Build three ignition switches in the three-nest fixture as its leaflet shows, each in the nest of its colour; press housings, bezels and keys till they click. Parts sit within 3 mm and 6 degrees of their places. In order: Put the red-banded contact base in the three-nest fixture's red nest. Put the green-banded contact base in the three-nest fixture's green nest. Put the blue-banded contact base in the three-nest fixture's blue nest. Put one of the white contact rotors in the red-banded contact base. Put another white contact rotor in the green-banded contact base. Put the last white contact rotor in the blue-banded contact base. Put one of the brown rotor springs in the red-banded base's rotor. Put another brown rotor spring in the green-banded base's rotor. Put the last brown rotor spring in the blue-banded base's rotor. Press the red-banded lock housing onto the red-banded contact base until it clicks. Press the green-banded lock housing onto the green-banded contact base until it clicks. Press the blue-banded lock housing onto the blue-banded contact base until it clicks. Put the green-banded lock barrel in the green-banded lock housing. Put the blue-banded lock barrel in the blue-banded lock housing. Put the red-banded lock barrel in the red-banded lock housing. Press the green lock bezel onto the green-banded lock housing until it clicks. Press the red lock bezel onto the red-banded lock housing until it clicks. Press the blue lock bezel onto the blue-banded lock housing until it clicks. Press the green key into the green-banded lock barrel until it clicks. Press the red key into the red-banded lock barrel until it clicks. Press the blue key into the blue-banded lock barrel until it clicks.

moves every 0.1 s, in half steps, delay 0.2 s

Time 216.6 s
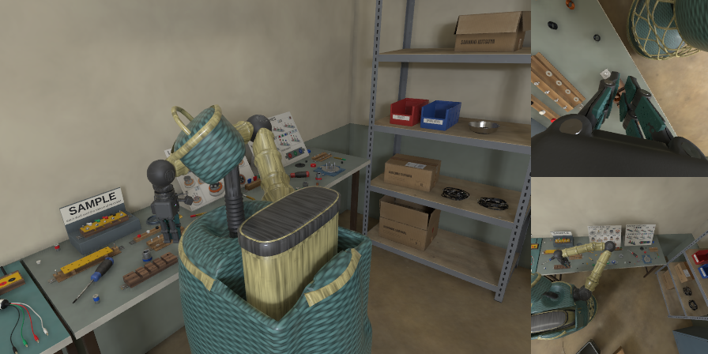C523 R413654506499600500492500400013e486590598

R571500582e629550518
R571500582e629552510
R570500584e629556503
R571500582e625558495
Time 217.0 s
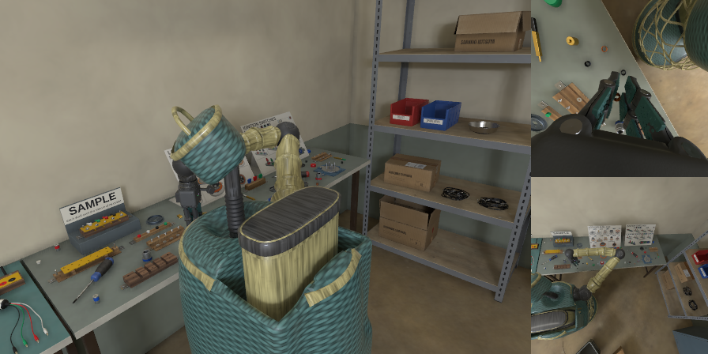C523 R430654527500600499492499400013e522604605

R571502582
R570502581
R568500583
R570500584
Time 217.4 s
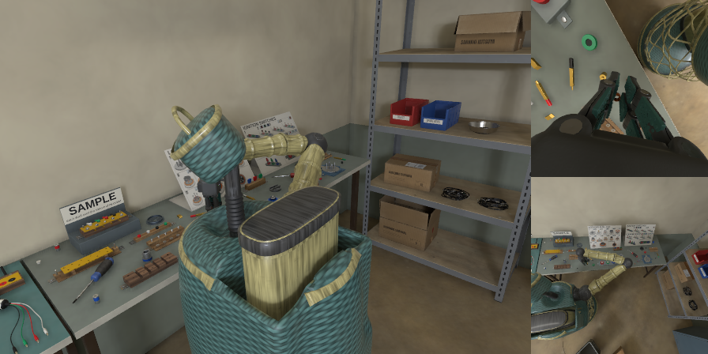C523 R444654543500600499492499400013e543614603

R571504582
R571506582
R568510583
R567516581
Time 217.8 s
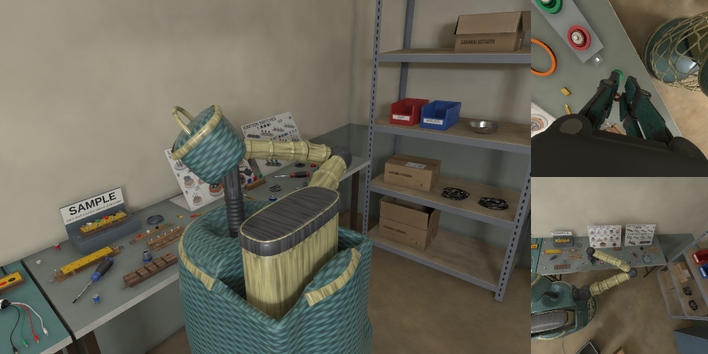C523 R462654564500600499492499400013e573630594

R561522572503500500500
R551530560
R533532539
R517530520
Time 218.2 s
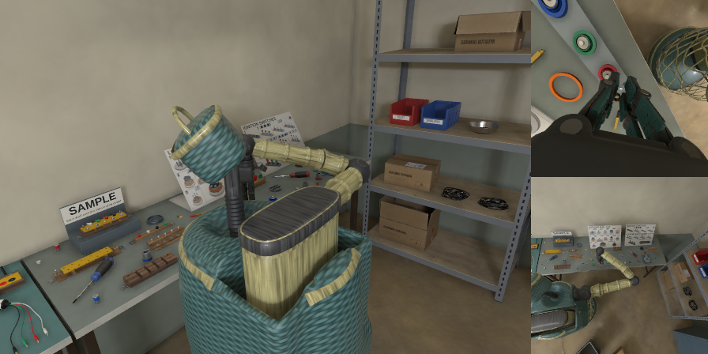C523 R475659579500600500492500400013e588641584

R507524508
R502518501
hold
hold
